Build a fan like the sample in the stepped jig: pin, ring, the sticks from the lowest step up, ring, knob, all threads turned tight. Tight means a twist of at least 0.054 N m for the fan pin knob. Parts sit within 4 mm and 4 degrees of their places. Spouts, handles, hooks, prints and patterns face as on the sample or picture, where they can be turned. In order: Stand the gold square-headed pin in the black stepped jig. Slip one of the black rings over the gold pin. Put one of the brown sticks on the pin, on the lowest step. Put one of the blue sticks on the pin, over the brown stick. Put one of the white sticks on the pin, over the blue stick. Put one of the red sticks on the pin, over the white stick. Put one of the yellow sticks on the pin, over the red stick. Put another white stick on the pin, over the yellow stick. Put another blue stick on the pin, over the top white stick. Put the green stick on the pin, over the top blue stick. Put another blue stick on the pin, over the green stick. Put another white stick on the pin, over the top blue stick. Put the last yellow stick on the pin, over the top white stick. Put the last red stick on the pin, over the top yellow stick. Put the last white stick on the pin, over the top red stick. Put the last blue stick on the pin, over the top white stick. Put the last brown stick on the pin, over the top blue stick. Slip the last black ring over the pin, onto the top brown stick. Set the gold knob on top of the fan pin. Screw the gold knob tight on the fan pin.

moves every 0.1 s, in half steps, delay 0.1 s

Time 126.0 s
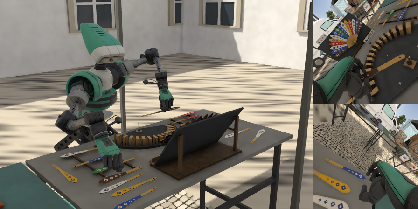C516 R459660565500600500565500424018t517524607i517569607m506543574r490541566l478539560e395638644 L503660755500600500474500596008t518470606i518437608m506457569r490459561l479460555e480593860

B488472535
B491479525
B495488516
B498495506
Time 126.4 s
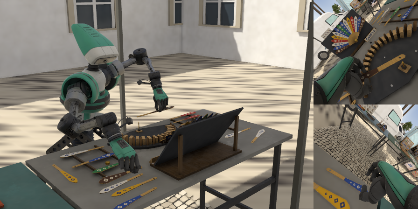C516 R471660562500600500572500430018t517524607i517569607m506543574r490541566l478539560e399638637 L497660755500600500465500594008t518470606i518437608m506457569r490459561l479460555e467593858

hold
hold
hold
hold
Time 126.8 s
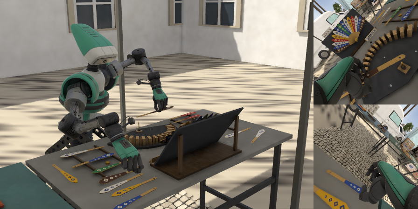C516 R472660563500600500572500431018t517524607i517569607m506543574r490541566l478539560e399638637 L497660756500600500464500593008t518470606i518437608m506457569r490459561l479460555e467593858

hold
hold
hold
R498516501501500498500 L502516501496500507500
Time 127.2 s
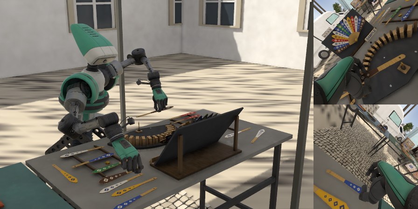C516 R472660562500600500572500431018t517524607i517569607m506543574r490541566l478539560e399638636 L497660756500600500464500593008t518470606i518437608m506457569r490459561l479460555e467593858

R498536499505500495500 L506532500492502517500
R498564499508500492500 L507538502491502519500
R497580497509502489500 L507530502492500515500
R496584499508502492500 L504518501496500507500
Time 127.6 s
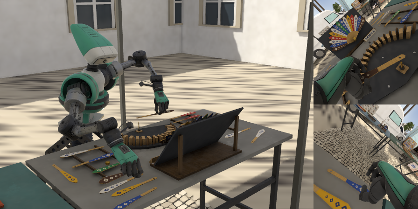C516 R472669562504600504572500431018t517524607i517569607m506543574r490541566l478539560e399643638 L498665756490599495465501594008t518470606i518437608m506457569r490459561l479460555e468599859

R496570499506502492500 L500506500
R496550499504500493500
R498534499505500495500 L498500501500500500500
hold
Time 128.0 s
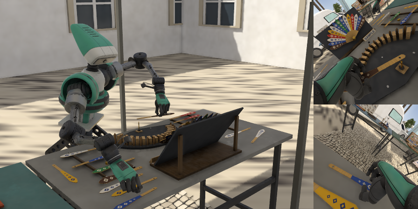C516 R471682562510599508572499430018t517524607i517569607m506543574r490541566l478539560e399648641 L498667756488599494465502594008t518470606i518437608m506457569r490459561l479460555e469599859

R500504500
hold
hold
hold
R503516497 L499508502501500502500
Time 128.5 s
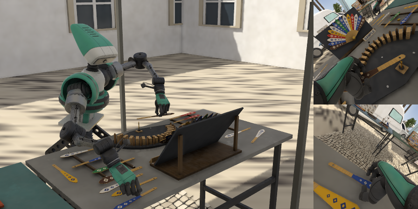C516 R471684562511599509572499430018t517524607i517569607m506543574r490541566l478539560e399648641 L498667756488599494465502594008t518470606i518437608m506457569r490459561l479460555e469600859

R506532492500498500500 L497518505499500504500
R506538492 L495522505499498504500
R503530497 L497518503
R502518499 L497512503
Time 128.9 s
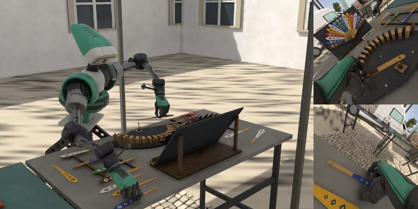C516 R472690561510599510572499431018t517524607i517569607m506543574r490541566l478539560e402649641 L497670756486599494464501593008t518470606i518437608m506457569r490459561l479460555e469601859

L498510501
L498508499
L499508496
L502506499
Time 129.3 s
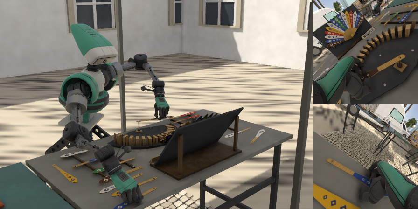C516 R472691561510599509572499431018t517524606i517569607m506543574r490541566l478539560e402649641 L497672756486599493464501593008t518470606i518437608m506457569r490459561l479460555e469602859

hold
L501502502
L496500501e498492501
L498502499
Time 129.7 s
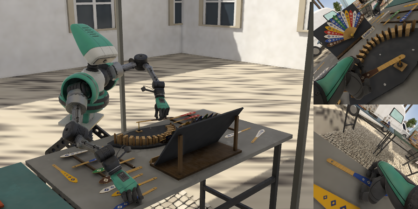C516 R472691561510599509572499431018t517524606i517569607m506543574r490541566l478539560e402649641 L497673757486599493464501593008t518470606i518437608m506457569r490459561l479460555e469602859

L500500494
L501502498
Rt500501500
hold
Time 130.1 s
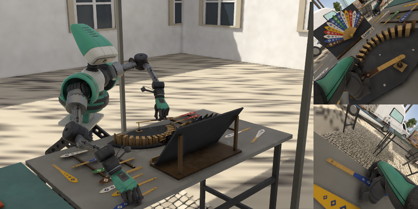C516 R472691561510599509572499431018t517524606i517569607m506543574r490541566l478539560e402649641 L497674756486599493464501593008t518470606i518437608m506457569r490459561l479460555e470601858

L500500500
hold
Rt501500501
L500500500
hold
Rt501503500i500498500 L500502500
R500502500t500505500i500495500 L500514500
L498526501
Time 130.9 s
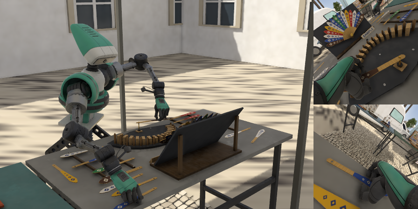C516 R472691561510599509572499431014t518527606i517567607m506543574r490541566l478539560e402649641 L497675756486599493464501593008t518470606i518437608m506457569r490459561l479460555e470602858

Rt500503500i500495500 L498536501
Ri500495500 L500536500
Rt500502500 L499536498
Rt500500501i500499500 L499530498
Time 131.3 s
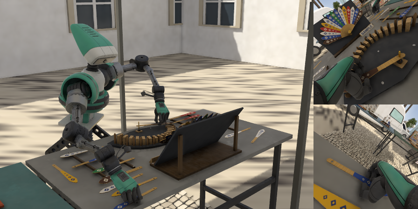C516 R472691561510599509572499431009t517529606i518563608m506543574r490541566l478539560e402649641 L497682756486599493464501593008t518470606i518437608m506457569r490459561l479460555e471605857

Rt500500499i500498499m500500499r500500499l501500499 L498518501
Rm500500497r500500497l501500497
Rt500502499i500496498
Rm500500497r500500497
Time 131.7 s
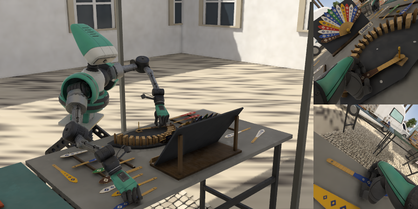C516 R472691561510599509572499431009t518529606i518563608m506543572r490541563l479539557e402649641 L497685756486599493464501593008t518470606i518437608m506457569r490459561l479460555e471606857

Ri501497499m500500497l500501498
Rr500501498
R500498500 Lt500499500m500500499
R500478500 L500500500i500501500m500500499
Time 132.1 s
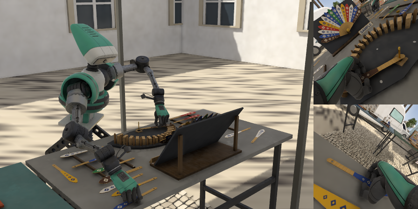C516 R472691561510599509572499431009t518530606i518563608m506543569r490541561l479540555e402649641 L497684756486599493464501593008t518470606i518437608m506457569r490459561l479460555e471606857

R500448500 L500502500t500501500i500499500m500500501
R497410503500498500500 L500502500t500502499i500498500m500500501
R491388511500494500500 L500498500t500503500i500497500
R469398538500484500500 L500478500t499505500i499494499m500500502r500500502l500500502e498486499
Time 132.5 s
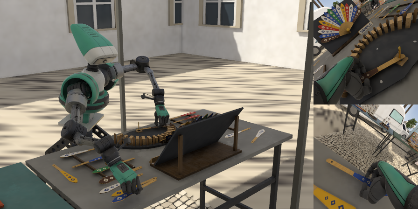C516 R471675562510599509573499432009t518530606i518563608m506543569r490541561l479540555e400645639 L497685756486599493464501593011t518472606i518435608m506457569r490459561l479460555e472606857

R444428567500472500500 L501452502500498500500t499503500m500500503l500501502
R423464589502464499500 L509422512500496500500m500500504l500501503
R412488596502460501500 L523408525500494500500r500500502
R411500601501458502500 L550424548500492500500l500500502
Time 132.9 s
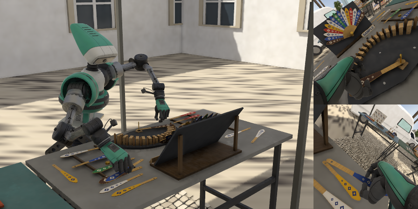C516 R458665578509599511587498450009t518530606i518563608m506543569r490541561l479540555e386653644 L499671758486599493462501592017t517475606i517431607m506457573r491459563l479461558e468602861

R414500604501456502500 L573458571500488500500m500500501r499500502e470500535
R422502608502454501500 L586484587500484500500
R431502614502452501500e451538542 L591496589500484500500r500501501
R448504622502450501500e429514536 L591500589502484499500r500501501
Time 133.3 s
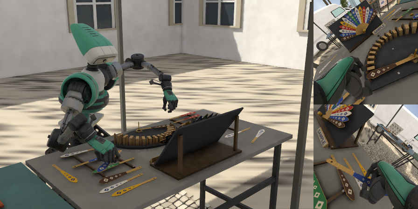C516 R442665600505599512598498479009t518530606i518563608m506543569r490541561l479540555e376663654 L516665774487599491453502588017t517475606i517430607m506457574r490459565l478461559e463603867

R464504628503448503500e415494529 L588502588502482499500
R484502633505448503500e428484524 L588498588501482498500
R503504634504448501500e449486518 L588504588501484498500
R524502632504450499500e474492511 L587516584501484498500
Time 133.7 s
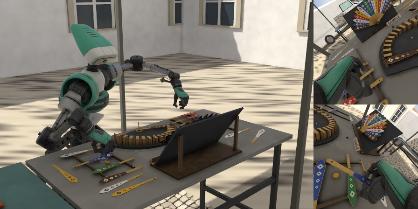C516 R438665626499599512599499515009t518530606i518563608m506543569r490541561l479540555e362662659 L534665792489599490443502582017t517475606i517430607m506457574r490460566l478461559e462606868

R537504629504452501500 L579534578502484499500
R549504626504454501500 L559552558502488499500
R554504624504454499500 L537562538
R558502623502456499500 L517556516501496498500
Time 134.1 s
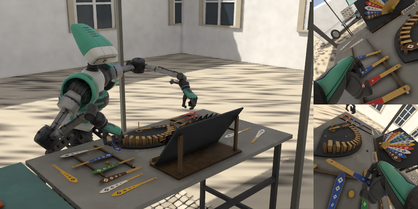C516 R447666652494599512589500546009t518530606i518563608m506543569r490541561l479540555e363661657 L547675804489599490436501577017t517475606i517430607m506457574r490460566l478461559e465611865

R560502622502456499500 L507540504
R560502622502456499500 L500520500
R560502621503456497500 L500508500500500500500
R558502615503460497500e580458449 Le501494498
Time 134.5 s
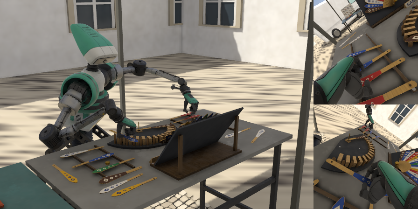C516 R460666676490599509570500571009t518530606i518563608m506543569r490541561l479540555e375654647 L548681805490599490435501576017t517475606i517430607m506457574r490460566l478461559e466613865

R555500610504462499500e588450451
R548500599504466499500e591452463
R542502586503470497500e587466478
R539502576503474497500
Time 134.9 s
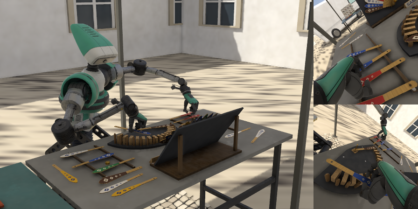C516 R470667696488599507550500587009t518530606i518563608m506543569r490541561l479540555e393645639 L548681805490599490435501576017t517475606i517430607m506457574r490460566l478461559e466612865

R545500583504472499500
R553500602502464499500
R559500617501458498500
R560500622499458498500
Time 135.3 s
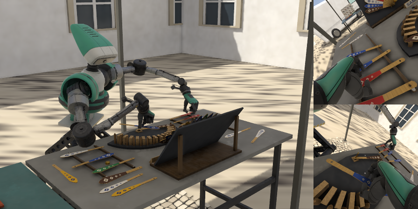C516 R480667716486599505527499596009t518530606i518563608m506543569r490541561l479540555e419654649 L548681805490599490436501576017t517475606i517430607m506457574r490460566l478461559e466612865

R560500621501458498500
R559500619501458498500
R555500610501460498500
R547500597501466498500
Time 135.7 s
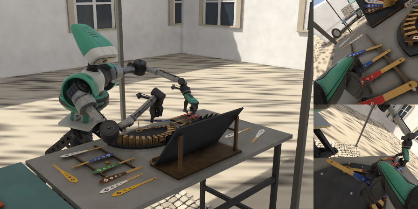C516 R492668740485599501497499600009t518530606i518563608m506543569r490541561l479540555e444655669 L548681805490599490435501576017t517475606i517430607m506457574r490460566l478461559e466612865

R537502577501474498500
R527502553501482498500
R517500531501490498500
hold
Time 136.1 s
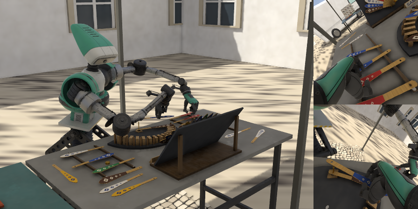C516 R498668752486599498483499598009t518530606i518563608m506543569r490541561l479540555e453652681 L548681805490599490435501576017t517475606i517430607m506457574r490460566l478461559e466612865

R501498502500498500500
R499498498500500500500
hold
R500500500
hold
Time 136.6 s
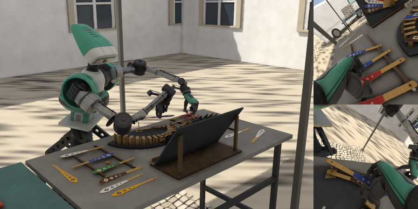C516 R499668752486599498482499598009t518530606i518563608m506543569r490541561l479540555e453651682 L548681805490599490435501576017t517475606i517430607m506457574r490460566l478461559e466612865

hold
R503506497
R505514495501500502500
R507516494
R507514494499500502500
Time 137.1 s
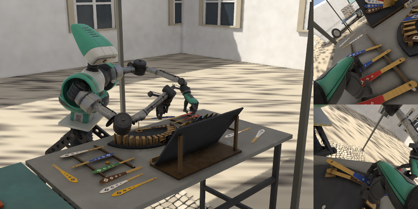C516 R500670751485599499482499598009t518530606i518563608m506543569r490541561l479540555e453652682 L548681805490599490435501576017t517475606i517430607m506457574r490460566l478461559e466612865

R503512497
R500510500
R498508501
R498506501
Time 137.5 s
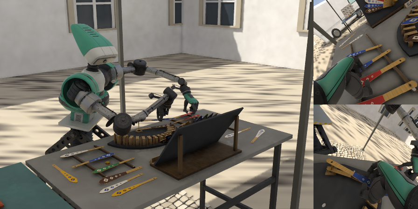C516 R500672751484599498482499598009t518530606i518563608m506543569r490541561l479540555e452653682 L548681805490599490435501576017t517475606i517430607m506457574r490460566l478461559e466612865

R500504500
R502504499
R499502498
R498502499
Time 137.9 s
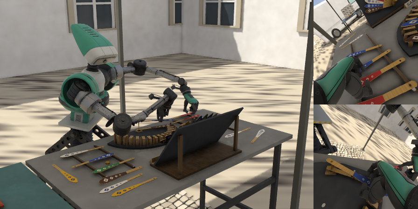C516 R500673751484599498482499598009t518530606i518563608m506543569r490541561l479540555e452653682 L548681805490599490435501576017t517475606i517430607m506457574r490460566l478461559e466612865

R496502501
R497502503
hold
R500500500
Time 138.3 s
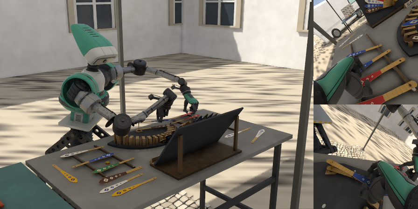C516 R500674751484599498482499598009t518530606i518563608m506543569r490541561l479540555e452653682 L548681805490599490435501576017t517475606i517430607m506457574r490460566l478461559e466612865

R502500499
hold
hold
hold
R499512498
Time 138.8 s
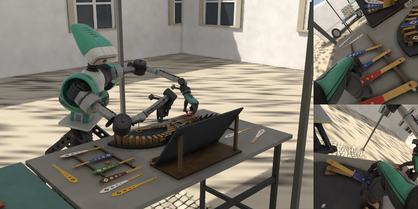C516 R500674751484599498482499598009t518530606i518563608m506543569r490541561l479540555e452653682 L548681805490599490435501576017t517475606i517430607m506457574r490460566l478461559e466612865

R499524498501500502500
R499534498
R500534500
R498532501500502500500
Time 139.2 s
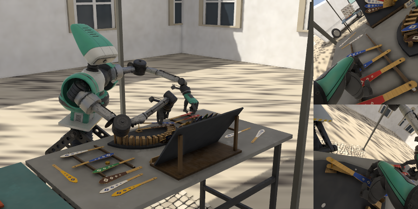C516 R500679751483599498482499598009t518530606i518563608m506543569r490541561l479540555e451655682 L548681805490599490435501576017t517475606i517430607m506457574r490460566l478461559e466612865

R498526501
R500516500
hold
hold
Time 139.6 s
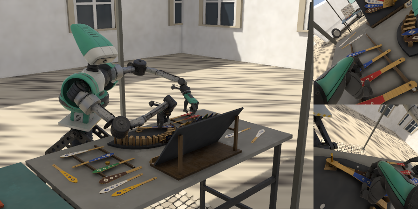C516 R500684751483599498483499599009t518530606i518563608m506543569r490541561l479540555e450657682 L548681805490599490435501576017t517475606i517430607m506457574r490460566l478461559e466612865

hold
Rt500501500i500498499
R498500501t501500500i500499500
Rt500499500i500501500
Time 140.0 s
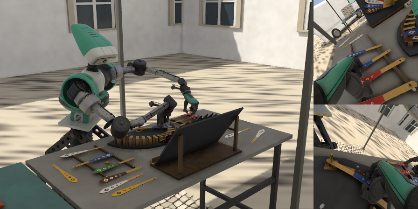C516 R500684751484599498483499599009t518530607i518563608m506543569r490541561l479540555e450657682 L548681805490599490435501576017t517475606i517430607m506457574r490460566l478461559e466612865

R500498500t500498500i500502500
R500476500t499497500i500503500
R498448494500502500500t499495500i499506500m500500502r500500502l500500502
R493418475500510500500m500500504l500499502
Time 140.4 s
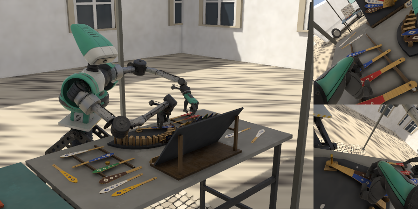C516 R500679751484599498483499599014t517526607i518566608m506543569r490541561l478540556e450655682 L548681805490599490435501576017t517475606i517430607m506457574r490460566l478461559e466612865

R485408446500524500500m500500504l500499503
R476432411500540500500m500500503r500500502l500500502
R466470383501552502500r500500502
R462494367501560502500m500500501l501500501
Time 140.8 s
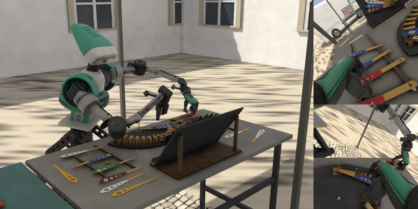C516 R495666735484599503509499600018t517524607i517570608m506543573r490541564l478539559e442655667 L548681805490599490435501576017t517475606i517430607m506457574r490460566l478461559e466612865

R461498365500562500500r500499501
R462500369498560501500r500499501e373480400
R463500371499560502500
R463502373501558502500
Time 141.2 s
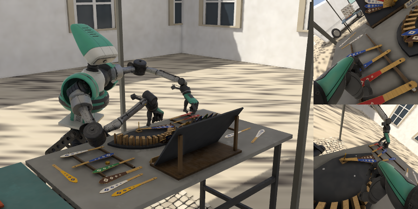C516 R487665708487599509551499586018t517524607i517570608m506543574r490540565l479539559e416652646 L548681805490599490435501576017t517475606i517430607m506457574r490460566l478461559e466612865

R464502377501556502500r500500501
R469502394498548501500
R476500413498540501500e409450477
R480500425498536501500e433510506
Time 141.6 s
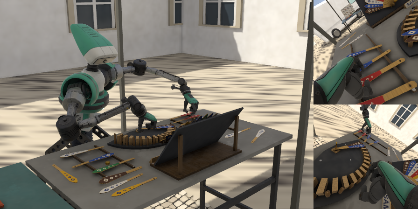C516 R481665686492599513577498563018t517524607i517570608m506543574r490540566l479539559e391639637 L548681805490599490436501576017t517475606i517430607m506457574r490460566l478461559e466612865

R476500413498540501500e436552526
R470500390498550501500
R463502371499558502500
R461502365499562502500
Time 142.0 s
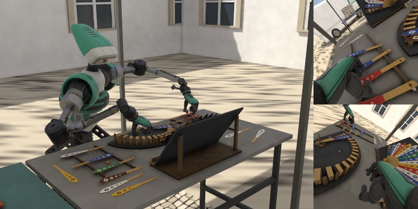C516 R475665665497599515594498534018t517524607i517570608m506543574r490540566l479539559e378650643 L548681805490599490435501576017t517475606i517430607m506457574r490460566l478461559e466612865

R461502365499562502500
R461502365499562502500
R461502365499562502500
R461504365499562502500
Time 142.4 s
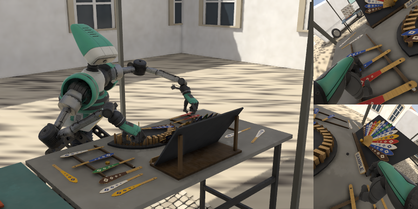C516 R468665638503599515600498491018t517524607i517570608m506543574r490540566l479539559e370656650 L548681805490599490435501576017t517475606i517430607m506457574r490460566l478461559e466612865

R462504367499562502500
R462504367499562502500e489500505
R462512369498562501500e492496502
R462532376499560502500
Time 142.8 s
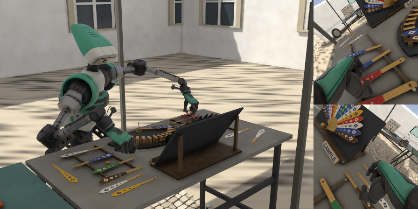C516 R460665611509599512587498450018t517524607i517570608m506543574r490540566l479539559e368656651 L548681805490599490435501576017t517475606i517430607m506457574r490460566l478461559e466612865

R467554395499550502500
R478576427499534502500
R487580458500520500500
R493568483500510500500
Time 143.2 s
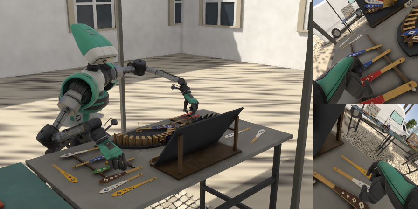C516 R455678595511599509571499429018t517524607i517570608m506543574r490540566l479539559e367659653 L548681805490599490435501576017t517475606i517430607m506457574r490460566l478461559e466612865

R497544497
hold
hold
hold
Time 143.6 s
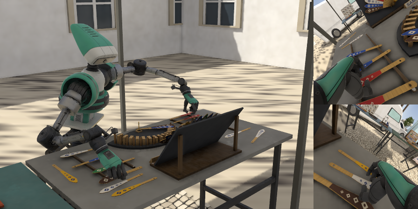C516 R455683594511599509570498428018t517524607i517570608m506543574r490540566l479539559e367660655 L548681805490599490435501576017t517475606i517430607m506457574r490460566l478461559e466612865

R500502500
hold
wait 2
R503516495
R506534490
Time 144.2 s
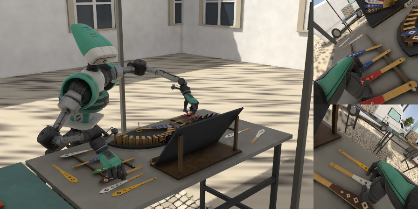C516 R455684594511599509570499428018t517524607i517570608m506543574r490540566l479539559e367661655 L548681805490599490435501576017t517475606i517430607m506457574r490460566l478461559e466612865

R504540491
R503530495
R500516500
hold
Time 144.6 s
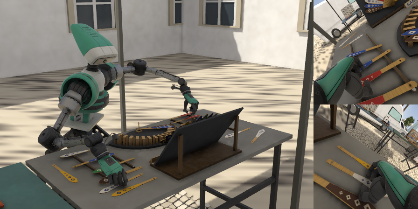C516 R456691593511599509570499428018t517524606i517570608m506543574r490540566l479539559e368662656 L548681805490599490435501576017t517475606i517430607m506457574r490460566l478461559e466612865

hold
R500502500
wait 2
Rt500505500i500494499
hold
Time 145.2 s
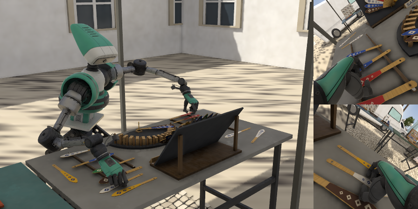C516 R456691593511599509570499428016t517525606i517569608m506543574r490540566l479539559e368662656 L548681805490599490435501576017t517475606i517430607m506457574r490460566l478461559e466612865

hold
Ri501495500
Ri500495500
Rt500502500
